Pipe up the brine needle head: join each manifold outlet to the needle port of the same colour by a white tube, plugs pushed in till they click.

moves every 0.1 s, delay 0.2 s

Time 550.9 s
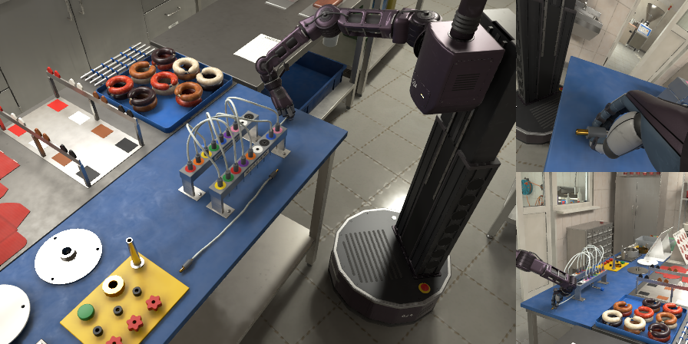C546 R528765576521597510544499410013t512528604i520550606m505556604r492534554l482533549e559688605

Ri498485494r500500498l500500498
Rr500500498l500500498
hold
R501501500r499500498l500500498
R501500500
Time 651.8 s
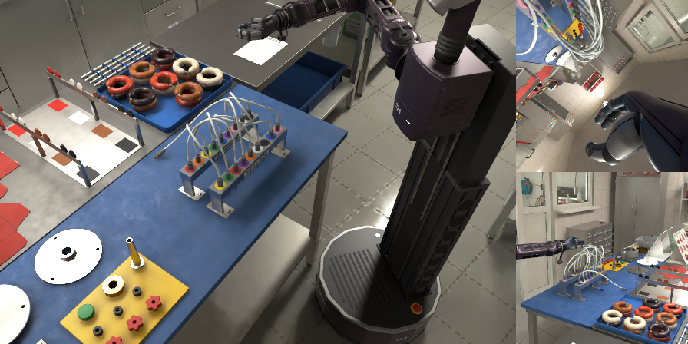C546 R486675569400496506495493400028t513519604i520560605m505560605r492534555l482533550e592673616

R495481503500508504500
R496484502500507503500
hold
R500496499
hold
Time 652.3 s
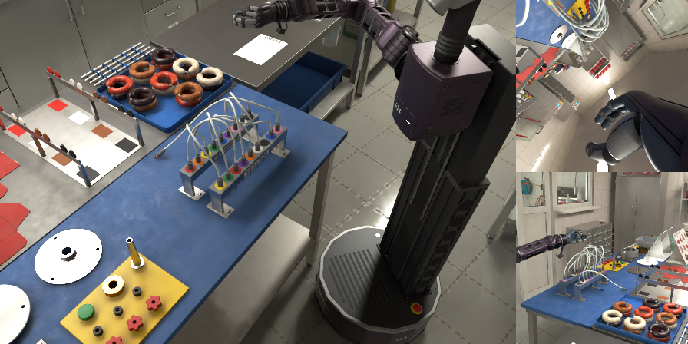C546 R484666572402492519482493402028t513519604i520560605m505560605r492534555l482533550e590682615

hold
hold
B501501499
B504505498
B509511495
B513517492
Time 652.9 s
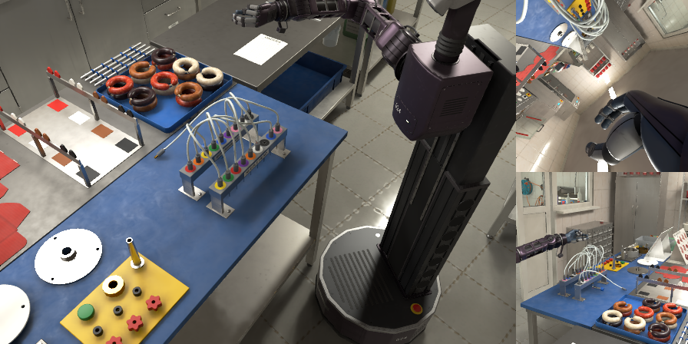C546 R484666572402492519481492402028t513519604i520560605m505560605r492534555l482533550e589683615

B518523490
B522528487
B526533485
B529536483
B533541481
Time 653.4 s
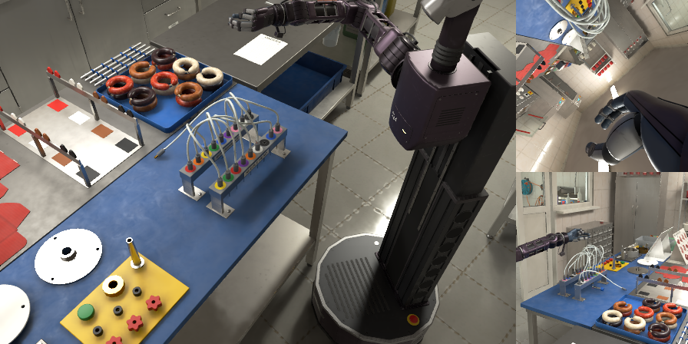C546 R481666564403491523478492403028t513519604i520560605m505560605r492534555l482533550e588683605

B535545479
B538548478
B542552476
B544554475
B545556474
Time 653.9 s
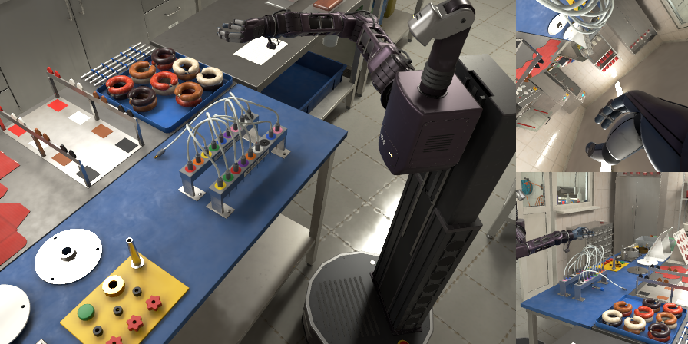C546 R474666549405491530471492405028t513519604i520560605m505560605r492534555l482533550e583683583

B547558473
B548559473
B549561472
B548560472
B549560472
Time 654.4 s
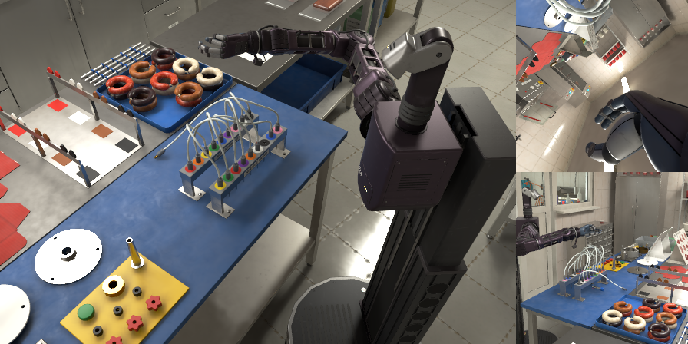C546 R462666530408491539462492408028t513519604i520560605m505560605r492534555l482533550e575683554

B548559472
B547558473
B545556474
B543553476
B541550476
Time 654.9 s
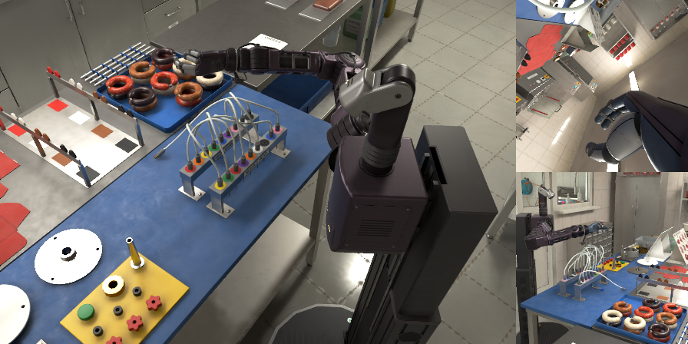C546 R448666511412491547453492412028t513519604i520560605m505560605r492534555l482533550e563683524

B538548477
B535544479
B532540482
B529536484
B525532486
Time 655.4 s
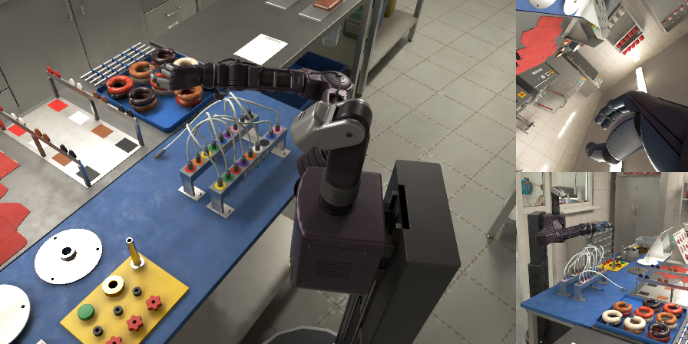C546 R435666497416492554446493416028t513519604i520560605m505560605r492534555l482533550e551683500

B521526488
B516520490
B512515492
B508510495
hold
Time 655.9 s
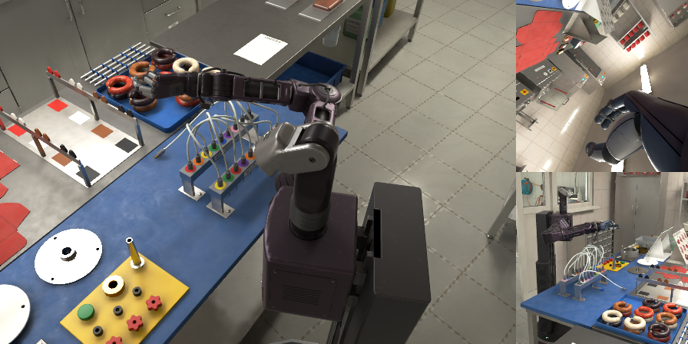C546 R427666490419492558442493419028t513519604i520560605m505560605r492534555l482533550e542683486

hold
hold
hold
hold
hold
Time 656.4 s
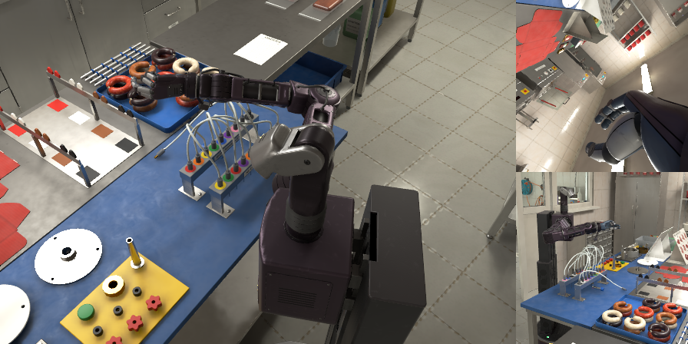C546 R427666489419492559442492419028t513519604i520560605m505560605r492534555l482533550e541683484

hold
hold
hold
R498500498499501498500
R496501497497503495500
R492503497494507491500
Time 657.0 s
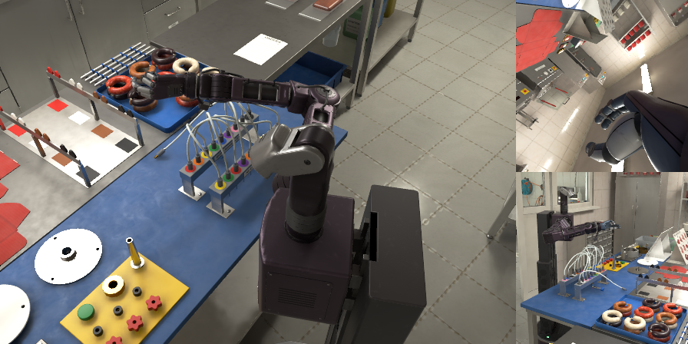C546 R427666489419492559442492419028t513519604i520560605m505560605r492534555l482533550e541683484

R489505496491510486500
R485506496487514482500
R482507496483516480500
R481508496480518479500
R480508496478519479500
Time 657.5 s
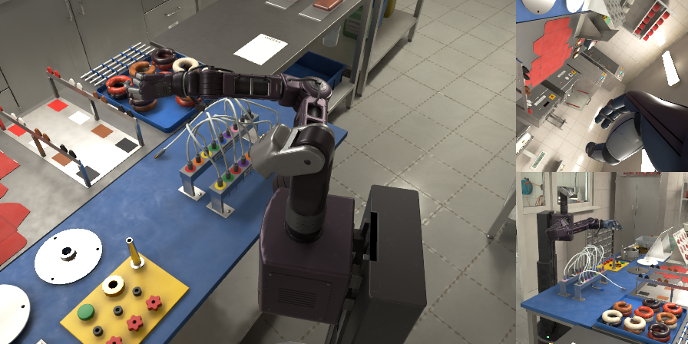C546 R423669489430517569429495430028t513519604i520560605m505560605r492534555l482533550e534678486

R480509497477519481500
R480509498476519483500
R481509498475519484500e459468489
R481508498474520485500
R481507499474520488500
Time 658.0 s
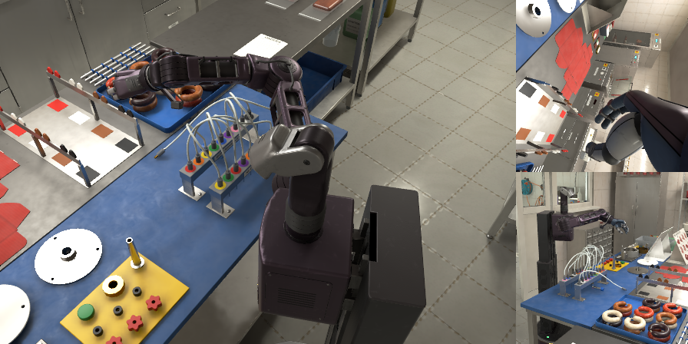C546 R414675488465561571410499456028t513519604i520560605m505560605r492534555l482533550e514662485

R481510500473520490500
R485514504474521493500
R489519508475522496500
R498527514481524500500
R506535520485525502500
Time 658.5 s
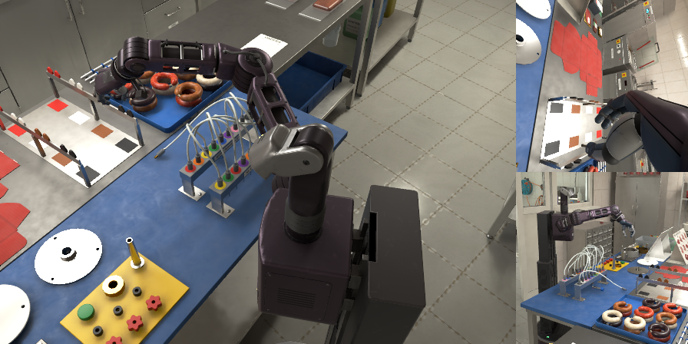C546 R407681488498591542401504488028t513519604i520560605m505560605r492534555l482533550e497653478

R516544528491527505500
R522552533495529506500e520520512
R525555534498529506500
R525555533499529506500
R524555533499529507500
